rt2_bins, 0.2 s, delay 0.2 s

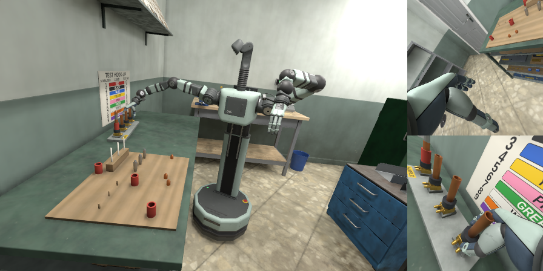R 347 -732 63, 19 26 -95, 82 -57 0, 40, tips 12 13 104, 20 65 105, 5 66 105, -9 34 55. L 504 265 243, 0 0 -100, -100 0 0, 81, tips 13 10 103, 18 -89 104, 3 -89 105, -11 -90 102. Base. Camera 1351 285 455, -87 -35 -34, -41 91 11

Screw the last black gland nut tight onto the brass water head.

0 128 128 128 128 128 128 130 128 128 128 128 128 128 128 128 128 128 128 128 128 128 128 128 128 128 0 128 128 128 128 128 128 128 128 128 128 128 128 128 128 128
